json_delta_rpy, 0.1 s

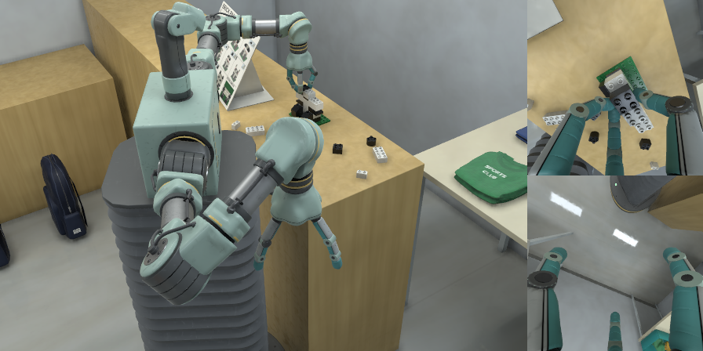R 278 -441 1291, 0 0 -100, 89 46 0, 142, tips 0 -82 147, 71 41 147, -71 41 147. L 352 608 1060, 3 0 -100, 88 48 3, 18, tips 0 37 146, 5 -5 145, -5 -5 145. Base. Camera 240 -1233 2048, -2 80 -59, 100 -2 -5

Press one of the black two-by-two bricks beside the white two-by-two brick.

{"right": {"position": {"x": -0.1, "y": -0.7, "z": -0.2}}, "left": {"position": {"x": -0.9, "y": 0.1, "z": -3.0}, "rotation": {"roll": -0.4, "pitch": 0.3, "yaw": 0.0}, "grip": 0.15}}
